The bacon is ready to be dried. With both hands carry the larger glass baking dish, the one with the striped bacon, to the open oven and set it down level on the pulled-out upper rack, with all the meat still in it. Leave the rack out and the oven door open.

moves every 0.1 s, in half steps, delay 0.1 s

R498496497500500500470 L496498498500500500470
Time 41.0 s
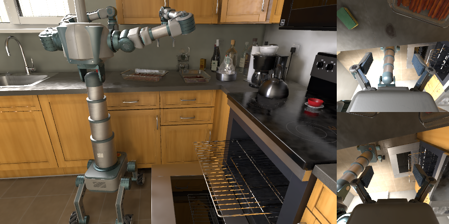C525 R497539608500600501600500492096e524502535 L398537639499600499600501493096e321501636

R496506512503502501500 L496508512503500498500e496494498
R495524537509504503500 L495524537507502493500e483494497
R495540561515508504500 L493538562512504489500e477510501
R494550578519510507500 L493550579516506485500
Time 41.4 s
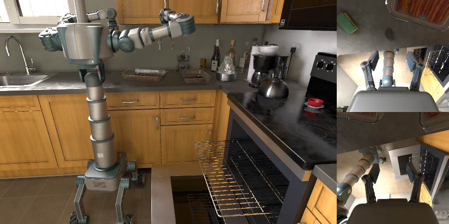C525 R496544616498600507599503489066e525506540 L398542646503600504600497491066e317501636

R493558587522510507500 L493558587518506483500
R492560589524512508500 L493560587518504483500e478558510
R493558587524512508500 L494560585519504485500e478558507
R493558584524512508500 L495562583521506484500
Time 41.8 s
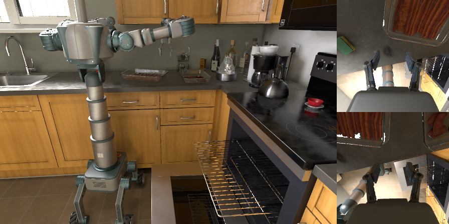C525 R496555633494598520598510483066e525506545 L397554662513598514599488487066e313509637

R493562584524510508500 L496564582521506484500
R493564584524510508500 L498564580519506482500
R493566579524512508500 L501568578519506482500
R493570577524512508500 L504574574518504483500
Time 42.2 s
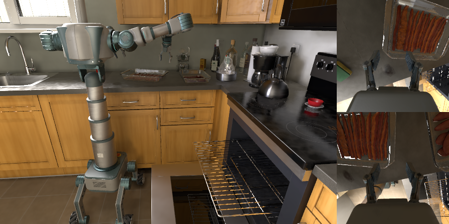C525 R495569651491593535596518477066e523501556 L397569680525593526596479481066e308520638

R493568565524510508500 L506572563519504485500
R493564555522510507500 L510568551517504486500e506548498
R494554538518508505500 L510556534514504488500
R494542523514506503500 L510542519511502491500
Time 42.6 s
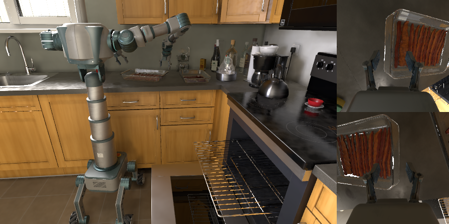C525 R494586666489586550592527473066e520501571 L399586694536586536593472474066e308534638

R493524512509504503500 L507526510507500493500
R495506503
hold
R498496497 L498496497
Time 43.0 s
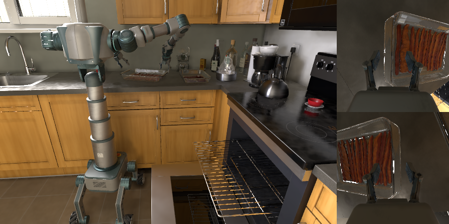C525 R493590668489584553591530472066e520503573 L400590696538584539592471473066e308537637

hold
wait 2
R495494496 L497494495
R494492494
hold
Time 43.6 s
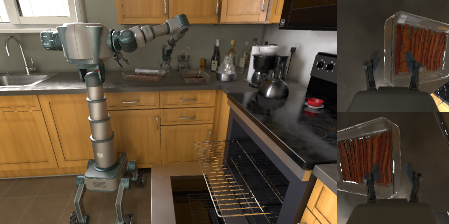C525 R493589668489584553591530472066e520503573 L400590695538584539592470473066e308537637

hold
hold
R498514501 L499512503
R499530506500498500500 L503530505
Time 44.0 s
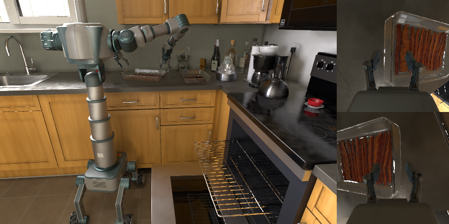C525 R493589668489584554591530472066e520502572 L400589695538584539592470473066e308537637

R498540508 L506542508
R498542511 L507542507
R497538509 L506538506
R496532505 L503532505
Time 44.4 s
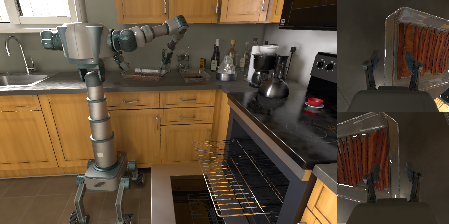C525 R493600671488584553592530473066e517505580 L402600698538584539592470473066e312542637

R497524502 L502524503
R497516502 L501516502e514506500
R497506499
L499498498
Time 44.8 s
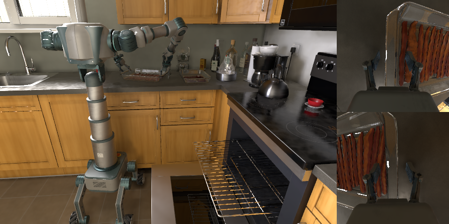C525 R493604672489584553592530473066e516507583 L402604699538584539592471473066e314544637

R495496496
hold
R496496498500500500460 L496496498500502500460
R496496498500500500460 L496496498500502500460
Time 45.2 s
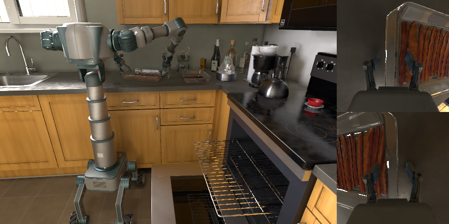C525 R493604672488584553592530473066e516507583 L403604699538584538592471473063e314544637

R496496498500500500460 L497496499500500500460
R497496495500500500460 L499496498500500500460
R497496495500500500460 L502496496501500497469
hold
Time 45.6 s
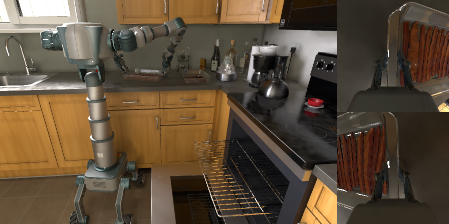C525 R493604672488584553592530473026e516507583 L402604699538584538592471473026e314544637

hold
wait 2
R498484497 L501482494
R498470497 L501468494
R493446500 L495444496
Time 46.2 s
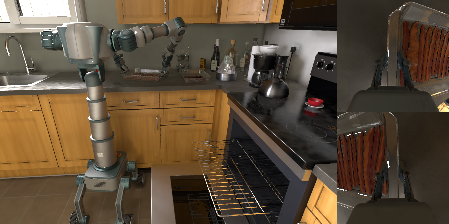C525 R493604672488584553592530473026e516506582 L402604699538584538592471473026e313544637

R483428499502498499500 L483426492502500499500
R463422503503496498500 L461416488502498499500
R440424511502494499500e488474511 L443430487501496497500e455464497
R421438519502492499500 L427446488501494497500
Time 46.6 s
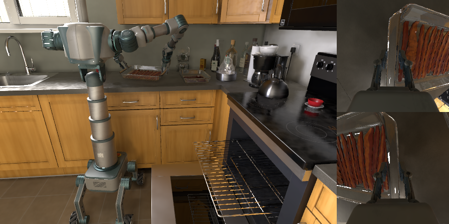C525 R492594673488584553592530474031e516502580 L399593699537584539592471474031e308539637

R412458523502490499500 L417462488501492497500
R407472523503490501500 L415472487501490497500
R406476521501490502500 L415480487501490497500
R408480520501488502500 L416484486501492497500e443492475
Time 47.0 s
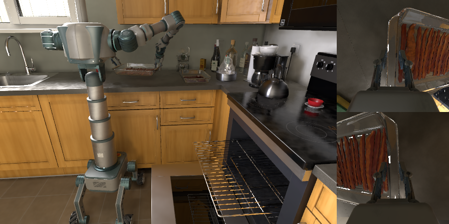C525 R474587678485584551594529480031e508495590 L379586697534584542594471481031e290535631

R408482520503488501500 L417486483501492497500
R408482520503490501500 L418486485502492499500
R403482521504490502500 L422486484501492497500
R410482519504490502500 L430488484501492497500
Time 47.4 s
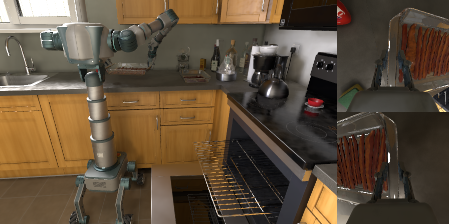C525 R459587682482585550595528486027e502494598 L362586696531584544595471487027e279533626

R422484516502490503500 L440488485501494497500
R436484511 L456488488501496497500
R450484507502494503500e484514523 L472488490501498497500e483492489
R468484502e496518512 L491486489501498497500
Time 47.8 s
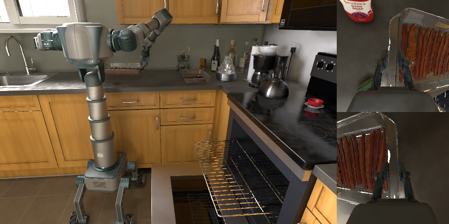C525 R443586687479585549596528492027e493494607 L346586695529584545595471493027e268533618

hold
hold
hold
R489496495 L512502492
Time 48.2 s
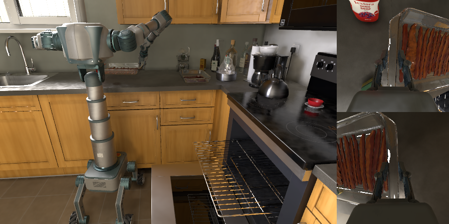C525 R442586687478585549596528493027e493495607 L344586694528584546596471494027e268532617

R488510496 L510516493
R488522496 L510526493
R488524496 L511526495
R489522495 L512526492
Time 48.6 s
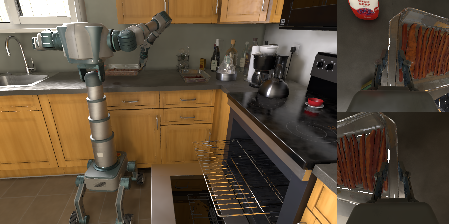C525 R442592687479585549596528493027e492498609 L344592694528584546596471493027e268536617

R488514493 L512518492
R488506493 L512510492
R488500493 L511504491
R488494496 L510498493
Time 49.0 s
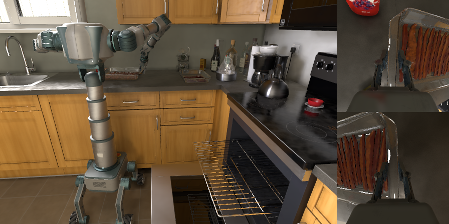C525 R442598687479585549596528493027e492502611 L344598694529584546596471493027e269538617

R488492496 L510496493
hold
hold
hold
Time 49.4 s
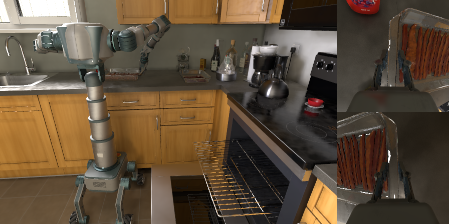C525 R442599687479585548596528493027e491502611 L344599694528584545596471494027e269538617

R489488498504498502529 L510492493502502496529
R489492498 L510496493
R492494496 L507506493
R500504493e493504507 L501522494
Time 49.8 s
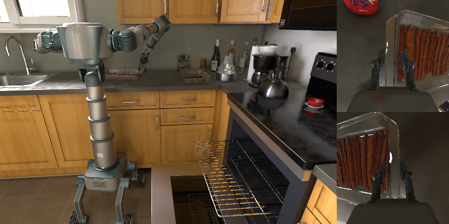C525 R440599687478584549595529494041e491502611 L345598694530584546595470492048e269538617

Re489504509
L500504500
L499500498
hold
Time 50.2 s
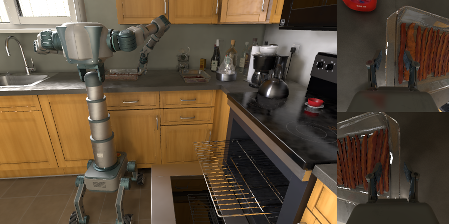C525 R440600687477584549595529494056e491502612 L346601694530584546595470492056e270540618

hold
hold
R502498496 L501496497
hold
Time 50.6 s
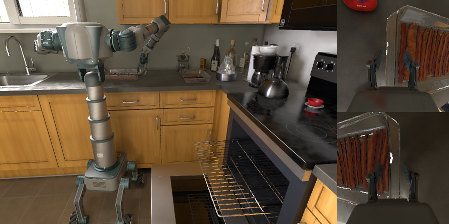C525 R440600687477584549595529494056e491502612 L346601694530584546595470492056e270540618

hold
R501496497
L502496499
hold
R501502497 L502502496e507530500
R499514496e493516504 L502512496e508582487
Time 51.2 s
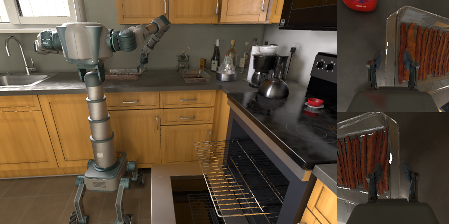C525 R441600687477584549595529494056e491502612 L346601694530584546595470493056e270540618

R499524496e494524506 L501522497e516620480
R498520497e496524505 L497522499500498500500e524620479
Re495512503 Le527594482
R501498497
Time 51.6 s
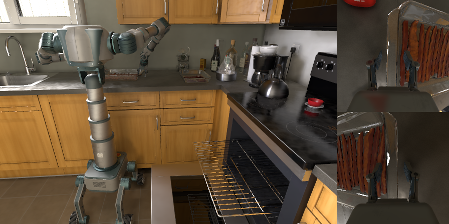C525 R441604687477584549595529494056e491506612 L346605694530584545595470493056e272560614

L499496496e511518498
hold
hold
R501498497500500500460 L500498500500500500460
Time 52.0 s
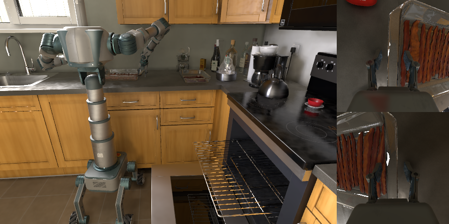C525 R441604687477584549595529494056e491506612 L346606693530584546595470493056e274567612

R499498496500500500460 L502496499500500500460
R499498496500500500460 L501496497500500500460
R499498496500500500460 L501496497500500500461
hold
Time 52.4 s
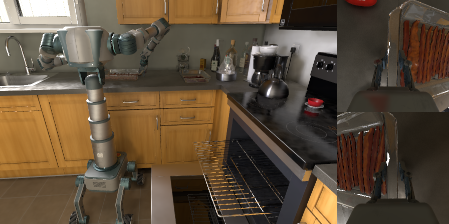C525 R440604687477584549595530494026e490506612 L346606694530584546595470493026e274567612

hold
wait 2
R503488498 L498486497
R502474496 L498472497
R501450497e512484485 L499448498
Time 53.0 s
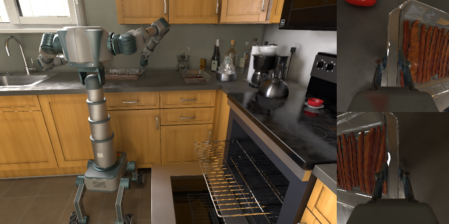C525 R440604687477584549595530494026e490505612 L346605693530584545595470493026e274567612

R501428497e519480478 L498426497
R501422494504502499500e513474480 L500418493
R501416494 L497416492
R501430497 L498430497
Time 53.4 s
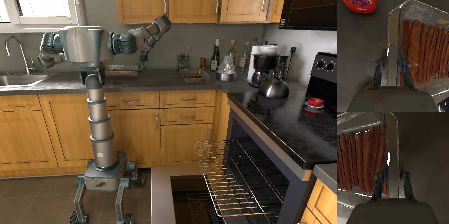C525 R440593687477584548595530494026e494500607 L346594694530584545595470493026e273562615

R500448500 L496448498
R500470500 L496470498
hold
hold
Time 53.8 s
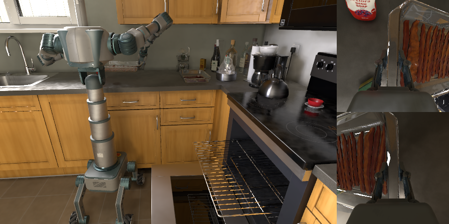C525 R440586687477584549595530494026e494497605 L346587694530584545595470493026e273560616

R502484496
B496498494
B489494482
L502484492 B481491469
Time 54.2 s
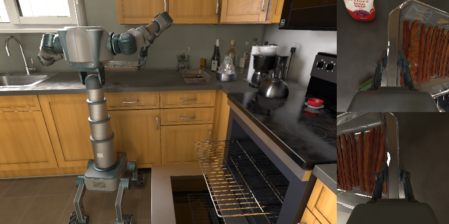C525 R442586686478584549595529492026e495497604 L348587694531584545595470492026e274560616

B474487458
B468484448
B462481438
B457480431
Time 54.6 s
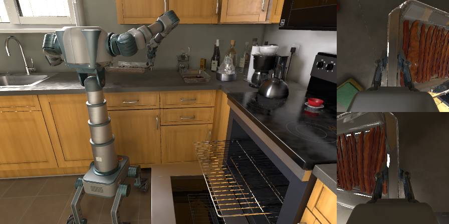C525 R465585664484584552593530480026e506497579 L373587685536584541593470479026e288560618

B454480426
B453480424
B452479423
B453479424
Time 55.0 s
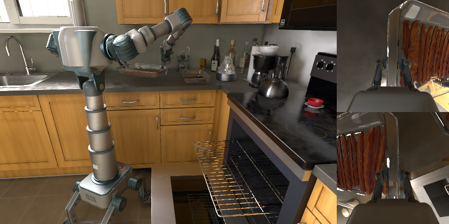C525 R500585616498584554585530457026e518497519 L416586659545584531585470457026e318560615

B456480428
B460482434
B464484442
B470486451
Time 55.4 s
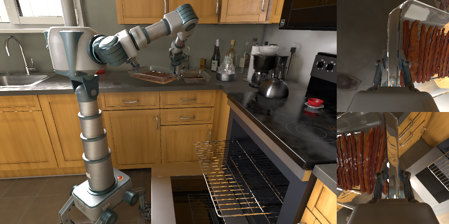C525 R519585572508584554575530441026e516497475 L445586631550584521575470441026e340560608

B477489462
B485492475
B493496488
B499497493
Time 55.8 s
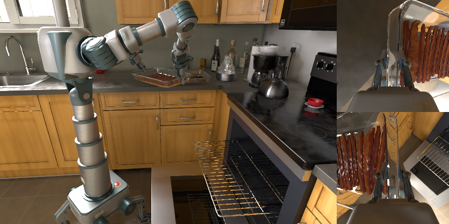C525 R523585553513584553570530435026e513497457 L454586618552584517570470435026e348560604

B500495487
B499491474
B498485462
B497480451
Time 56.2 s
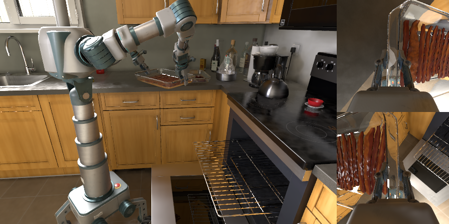C525 R527585547516584551567529431026e513497451 L462587615553584513566469431026e354560604

B496476441
B496475433
B495473427
B495473424
